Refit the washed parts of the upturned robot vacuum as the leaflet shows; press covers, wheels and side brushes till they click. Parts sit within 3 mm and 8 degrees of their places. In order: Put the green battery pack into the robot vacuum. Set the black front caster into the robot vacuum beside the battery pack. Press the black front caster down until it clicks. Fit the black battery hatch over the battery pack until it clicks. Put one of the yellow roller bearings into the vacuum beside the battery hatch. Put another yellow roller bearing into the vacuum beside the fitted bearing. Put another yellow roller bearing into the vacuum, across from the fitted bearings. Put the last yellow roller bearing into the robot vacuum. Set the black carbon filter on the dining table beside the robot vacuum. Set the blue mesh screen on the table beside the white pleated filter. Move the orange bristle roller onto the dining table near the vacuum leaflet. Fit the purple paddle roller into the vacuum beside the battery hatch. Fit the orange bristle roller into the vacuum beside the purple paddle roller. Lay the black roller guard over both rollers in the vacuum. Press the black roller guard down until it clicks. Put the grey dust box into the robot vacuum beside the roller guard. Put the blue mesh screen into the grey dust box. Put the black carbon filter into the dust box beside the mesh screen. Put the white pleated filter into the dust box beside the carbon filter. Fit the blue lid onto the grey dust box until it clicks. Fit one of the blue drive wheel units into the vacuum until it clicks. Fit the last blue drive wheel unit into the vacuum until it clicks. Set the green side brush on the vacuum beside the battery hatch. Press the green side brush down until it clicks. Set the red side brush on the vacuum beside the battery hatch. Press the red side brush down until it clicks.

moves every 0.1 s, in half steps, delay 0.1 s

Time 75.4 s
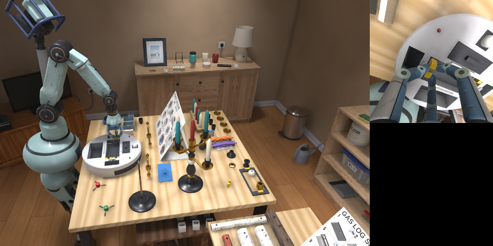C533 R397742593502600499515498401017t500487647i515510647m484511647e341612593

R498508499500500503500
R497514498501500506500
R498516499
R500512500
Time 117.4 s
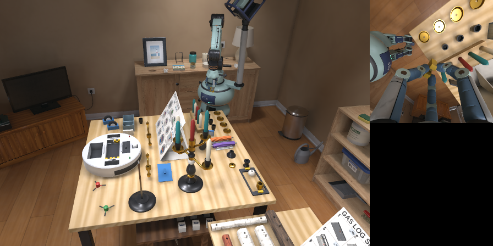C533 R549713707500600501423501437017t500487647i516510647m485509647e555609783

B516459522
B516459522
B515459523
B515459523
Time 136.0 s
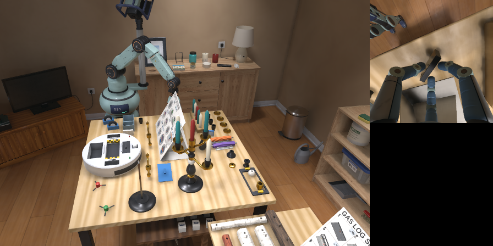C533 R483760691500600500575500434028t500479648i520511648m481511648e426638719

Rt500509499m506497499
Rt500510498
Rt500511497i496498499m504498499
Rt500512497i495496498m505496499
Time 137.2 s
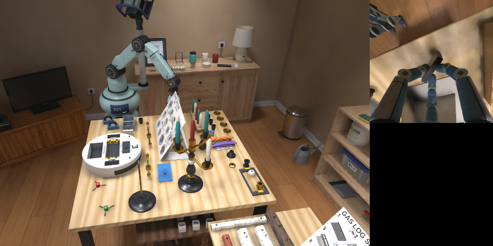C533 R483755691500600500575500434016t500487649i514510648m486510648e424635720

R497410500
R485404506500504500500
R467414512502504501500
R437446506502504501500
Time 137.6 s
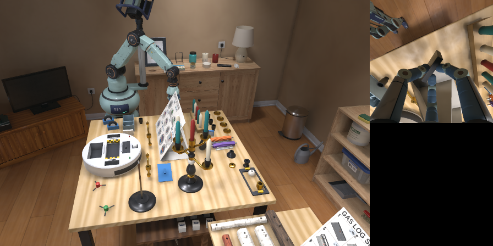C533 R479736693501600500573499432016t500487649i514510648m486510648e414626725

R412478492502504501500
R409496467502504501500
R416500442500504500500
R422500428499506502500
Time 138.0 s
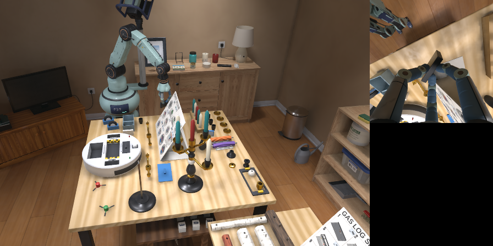C533 R461733686501600500571499430016t500487649i514510648m486510648e402619725

R424500425499506502500
R427500425502504501500
R427500425502504501500
R426502426499506502500
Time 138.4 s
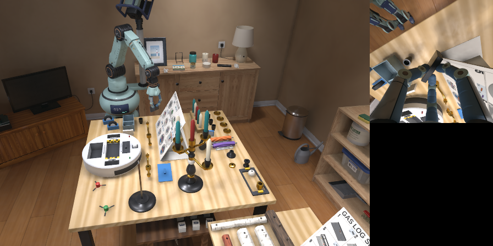C533 R444733669501600501569500427016t500487649i514510648m486510648e395619719

R422502431
R417500435499504502500
R413500442499506502500
R408500448499506502500
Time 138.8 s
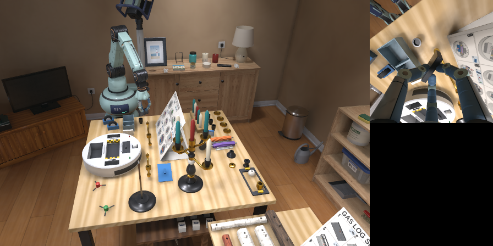C533 R426733655501600501566500424016t500487649i514510648m486510648e389619714

R406500454499506502500
R402500459
R402500463499504502500
R400500465499506502500
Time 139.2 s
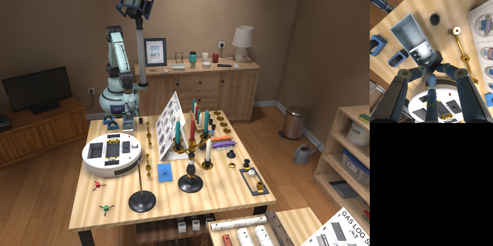C533 R405733646500600500563500422016t500487649i514510648m486510648e381619711

R400500465500506500500
R403500462500504500500
R407502457499504502500
R423504442499504502500
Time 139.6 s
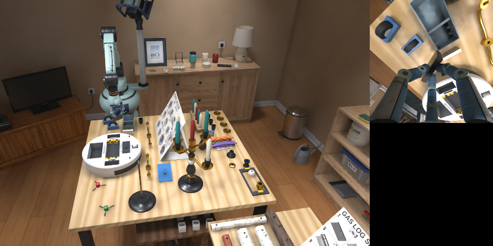C533 R383733637501600500560500420016t500487649i514510648m486510648e373620707

R442510431499504502500
R469546442499504502500
R493580464499504502500
R502592484
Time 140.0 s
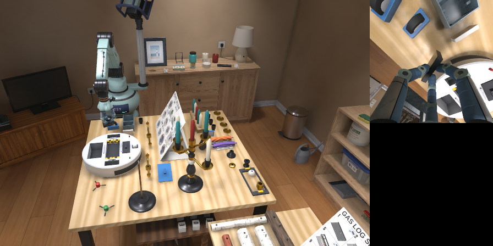C533 R375742625501600500557500418016t500487649i514510648m486510648e370628695

R504586495499502502500
R502566501
R502548501
R502532501
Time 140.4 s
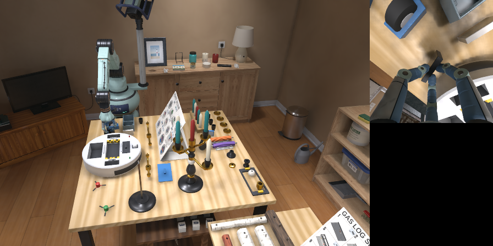C533 R376757625500600500557500418016t500487649i514510648m486510648e371635688

R500520500
R500510500
hold
hold
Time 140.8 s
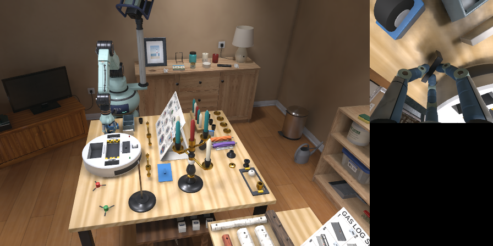C533 R376760625500600500557500418016t500487648i514510647m486510647e371637686

Rt500494499i505503500m495503500
Ri505503499m495503499
hold
Rt500494499i506503500m494503500
Rt500496500i503501501m497501501
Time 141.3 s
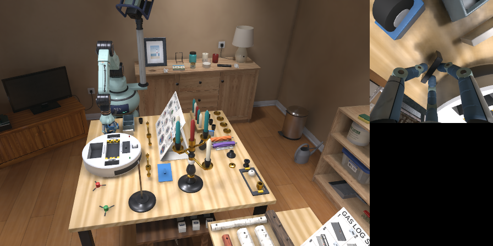C533 R376760625500600500557500418026t500481647i519513647m482512647e371637686

Rt500499499i502500500m498500500
Ri500499500m499499500
Rt500502500
Ri500499500
hold
Rt500501500
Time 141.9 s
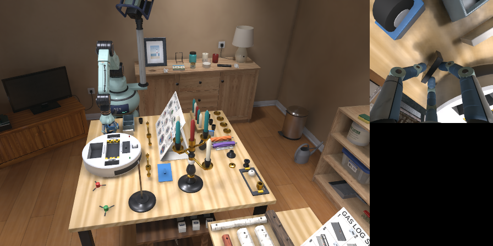C533 R376760625500600500557500418030t500480647i521513647m479512647e371637686

hold
R500498500
R500480500
R500458503
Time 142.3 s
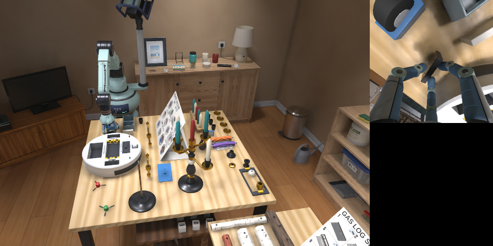C533 R376758625500600500557500418029t500481647i521512647m479512647e371636687

R501436518500504500500
R503422535500508500500
R506420553500510500500
R508430570501512498500
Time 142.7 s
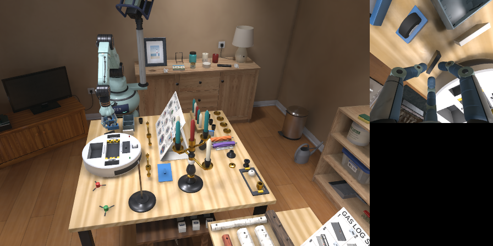C533 R376743632500600499553499415029t500481647i521512647m479512647e371625699

R508438580501514498500
R507446585502514501500
R509448589502516501500
R509450589503516500500
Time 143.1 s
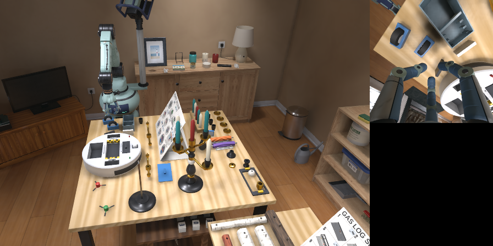C533 R378730650500600499543499410029t500481647i521512647m479512647e370614718

R509452589503514500500
R509454586503512500500
R507460572502510501500
R506468558502508501500
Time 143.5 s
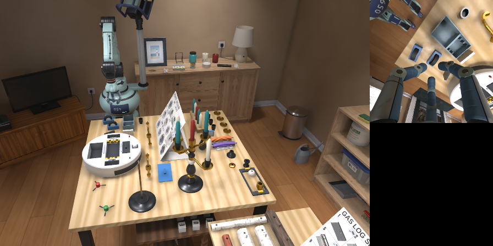C533 R380721668500600499534499406029t500481647i521512647m479512647e369608738

R505478539
R503488522503502500500
R501494508
hold
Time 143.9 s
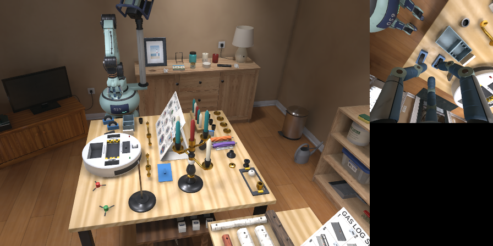C533 R380717674500600499532500405029t500481647i521512647m479512647e367607745

hold
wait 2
B500502500
B499505500
B499507500
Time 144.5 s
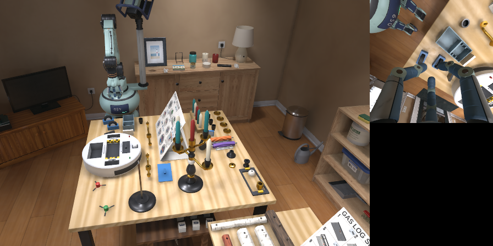C533 R381717674500600500532500405029t500481647i521512647m479512647e368607745

B499509500
B499511500
B499514500
B499516500
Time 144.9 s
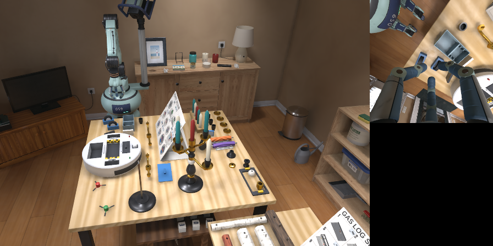C533 R385717675500600500532500405029t500481647i521512647m479512647e373607747

B499518500
B498519500
B498522500
B498524500
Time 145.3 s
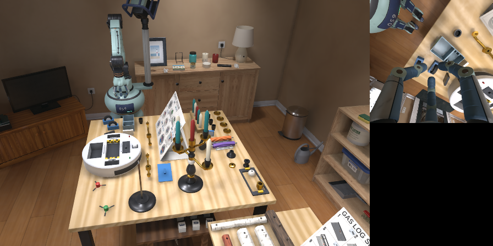C533 R393717678500600500532500405029t500481647i521512647m479512647e381607749

B498525500
B498527500
B498529499
B497531499
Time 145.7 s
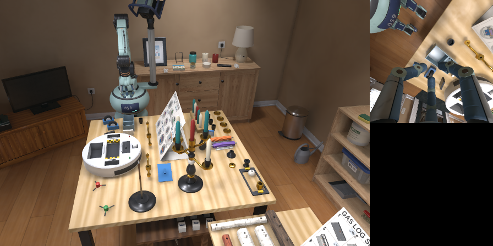C533 R404717681500600500532500405029t500481647i521512647m479512647e393607752

B497532500
B497533500
B497534500
B497536500
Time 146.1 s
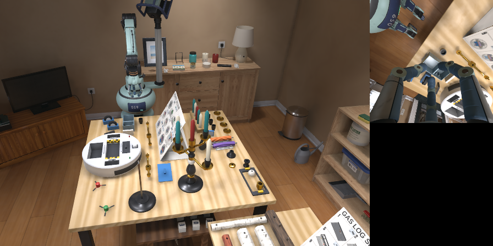C533 R417717685500600500532500405029t500481647i521512647m479512647e406607756

B497538500
B497538500
B497538500
B497539500
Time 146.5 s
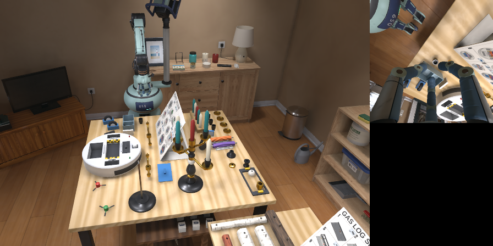C533 R433717689500600500532500405029t500481647i521512647m479512647e422607761

B496540500
B496540499
B497540499
B497540500
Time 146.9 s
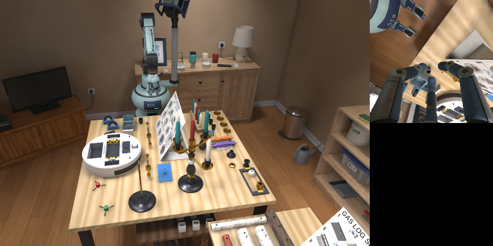C533 R450717694500600500532500405029t500481647i521512647m479512647e439607765

B497540500
B496540500
B496540500
B497540500
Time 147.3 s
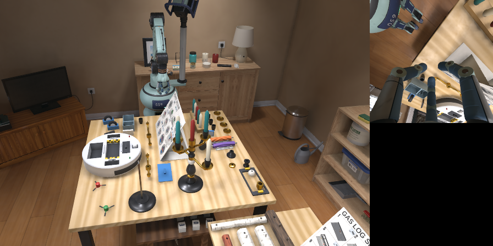C533 R467717698500600500532500405029t500481647i521512647m479512647e456607770

B497539500
B497538500
B497537500
B497537500
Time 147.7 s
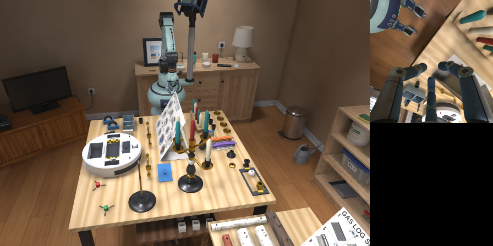C533 R483717703500600500532500405029t500481647i521512647m479512647e473607775

B497536499
B497534499
B497532500
B497531500
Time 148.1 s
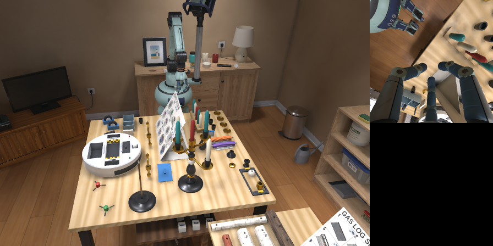C533 R498717707500600500532500405029t500481647i521512647m479512647e487607779

B497530500
B498529500
B498527500
B498525500
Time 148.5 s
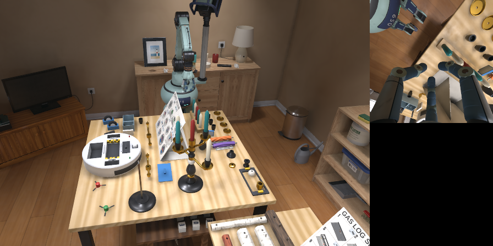C533 R511717711500600500532500405029t500481647i521512647m479512647e499607782

B498523500
B498521500
B498519500
B499517500
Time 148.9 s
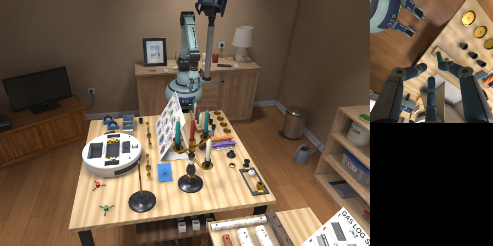C533 R520717713500600500532500405029t500481647i521512647m479512647e508607785

B499515500
B499513500
B499511500
B499509500
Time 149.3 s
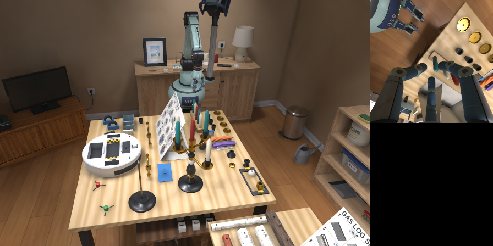C533 R526717715500600500532500405029t500481647i521512647m479512647e514607786

B499506500
B500504500
hold
hold
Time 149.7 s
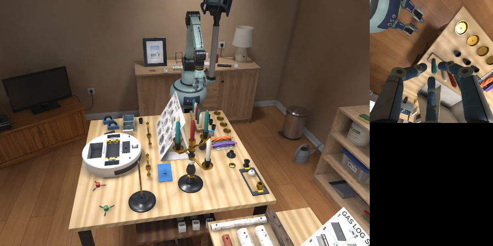C533 R528717716500600500532500405029t500481647i521512647m479512647e516607787

hold
hold
hold
hold
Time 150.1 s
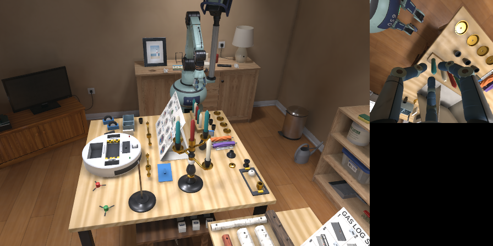C533 R528717716500600500532500405029t500481647i521512647m479512647e516607787

B501500500
B510500500
B524501501
B536501502
B539501502
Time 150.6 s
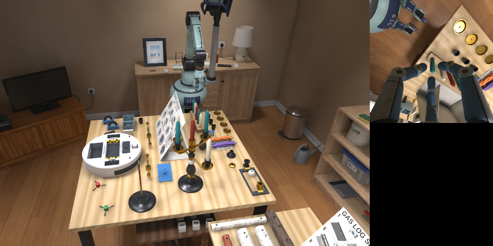C533 R530717710500600499532499405029t500481647i521512647m479512647e518607778

B532501501
B515501501
hold
hold
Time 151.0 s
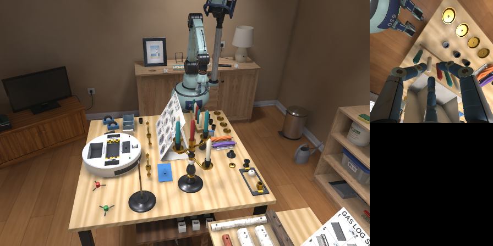C533 R533718697500600500532501405029t500481647i521512647m479512647e520606769

hold
hold
hold
hold
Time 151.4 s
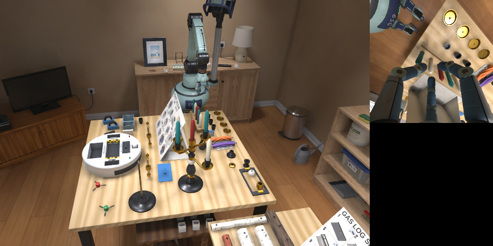C533 R533717699500600500532500405029t500481647i521512647m479512647e520607770

hold
R504500482500502500500t500492500i502501500m498501500
R508502458500504500500
R513506429500508500500m498501500
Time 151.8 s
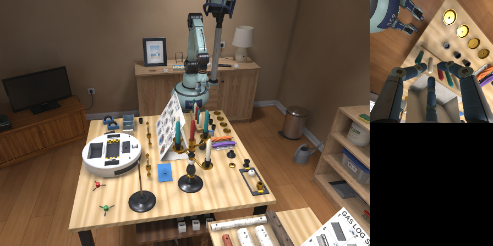C533 R533717696500600500531500405033t500477647i522513647m478513647e520607766

R516508411500510500500
R517510404500512500500
R518508402498514499500
R518508402497516500500
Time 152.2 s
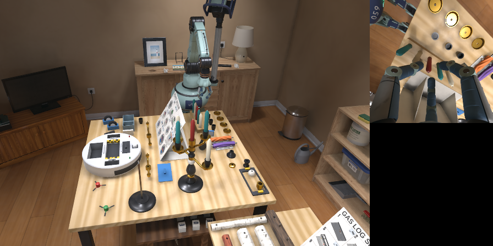C533 R537719677500600501524501403037t500473647i523513647m477514647e524612748

R519508401497516500500
R519510398498516499500
R518512402498518499500
R518518402497518500500
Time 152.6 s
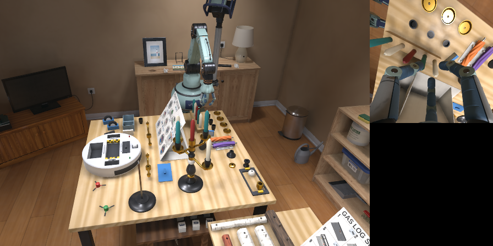C533 R541721656500600501512501401038t500473647i523513647m477514647e527621730

R516528408497516500500
R515552423497516500500
R510572442498516499500
R506586469498514499500
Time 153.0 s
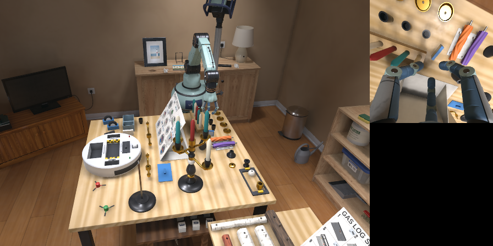C533 R544729637500600501499501400038t500473647i523513647m477514647e530635714

R502590491497512500500
R500580500497508500500
R499564502498506499500
R499544502
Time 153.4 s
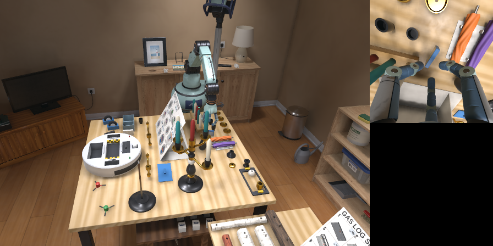C533 R545747635500600500491500400038t500473647i523513647m477514647e531642708

R500526500
R500512500
hold
hold
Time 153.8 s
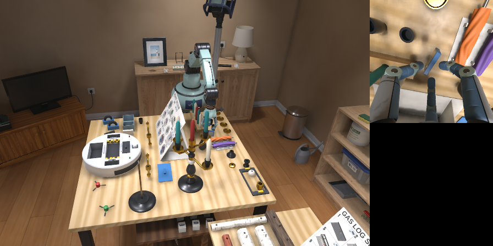C533 R545752635501600500490500401038t500473647i523513647m477514647e531643707

hold
hold
R501518496500500503500
R502534491
R502536494
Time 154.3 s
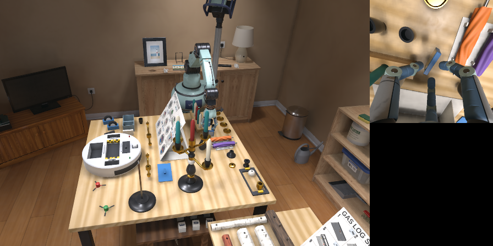C533 R545755634499600500490500401038t500473647i523513647m477514647e532646705

R501526498
R500514500
hold
R500500500
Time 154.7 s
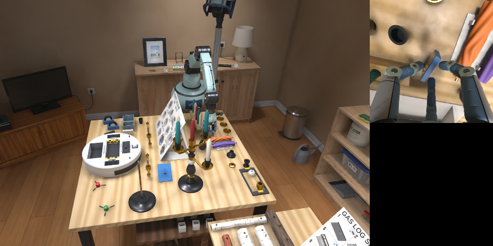C533 R545759634499600500490500401038t500473647i523513647m477514647e532648704

hold
Rt500508500i495497500m505497500
Rt500506502i495497501m505497501
Rt500506502i495497501m505497501
Rt500507501i494497500m506496500
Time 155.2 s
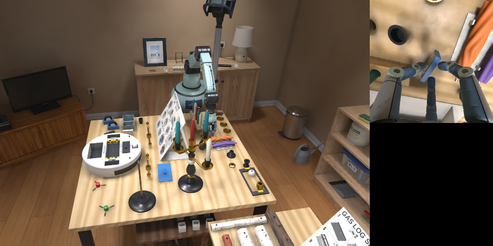C533 R545759634499600500490500401028t500479648i520511648m480512648e532648704

Rt500510499i494497499m506496499
Rt500509498m504497499
Rt500511496i496497498m504497498
Rt500515493i495495497m505496497
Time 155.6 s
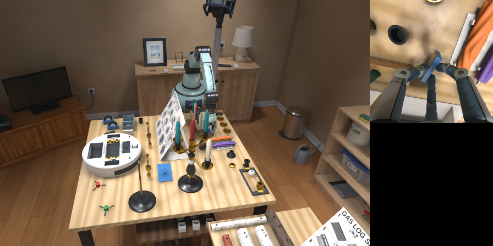C533 R545759634499600500490500401018t500485649i515510648m485510648e532648704

Rt500516492i494492496m507493496
Rt500517491i493490495m508491495
Rt500517491i494488495m507488495
Ri495487496m506487495
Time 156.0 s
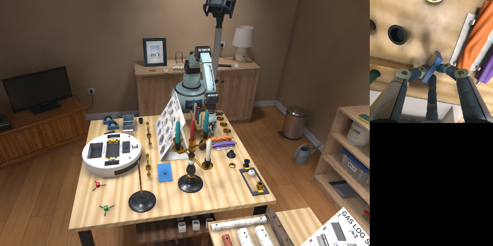C533 R545759634499600500490500401016t500488648i514511647m486511647e532648704

hold
R500496500
R500478500
R500456500
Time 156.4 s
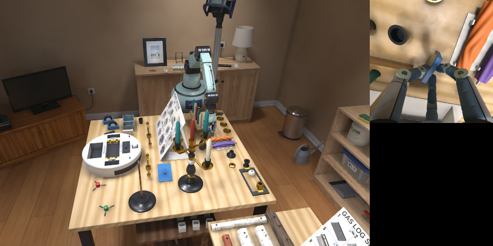C533 R545759634499600500490500401016t500487648i514510647m486511647e532647704

R493426502
R486402502
R480392502
R476392504
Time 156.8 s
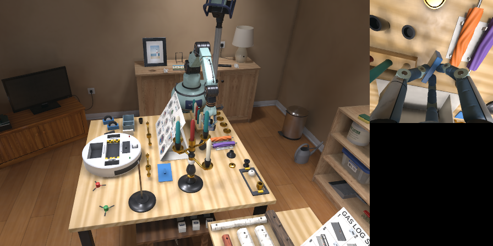C533 R543741634499600499490499400016t500487648i514510647m486511647e530638711

R471394511
R467402522
R459420546
R448438569
